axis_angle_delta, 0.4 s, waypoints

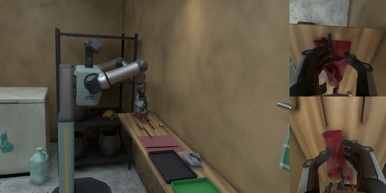R 509 7 50, 13 0 -99, -99 1 -13, 29, tips 0 -24 146, 23 22 147, 0 23 147, -23 22 147. L 535 197 51, -4 -1 -100, 100 -2 -4, 29, tips 0 25 145, 23 -22 147, 0 -22 147, -23 -22 147. Base. Camera -91 -1903 691, 29 93 -23, 96 -29 6

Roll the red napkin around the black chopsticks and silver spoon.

right position: -0.1 0.0 -1.0; gripper: 1.3; thumb: 0.0 0.8 -0.1; index: 0.0 -0.9 -0.1; middle: 0.0 -0.9 0.0; ring: 0.0 -0.7 -0.1
left position: 0.0 0.2 -1.2; rotation: 0.08 -1.00 0.00 0.2; gripper: 1.6; thumb: 0.0 -0.7 -0.1; index: 0.0 0.6 -0.1; middle: 0.0 0.6 -0.1; ring: 0.0 0.5 -0.1
base: 0.0 0.0 0.0
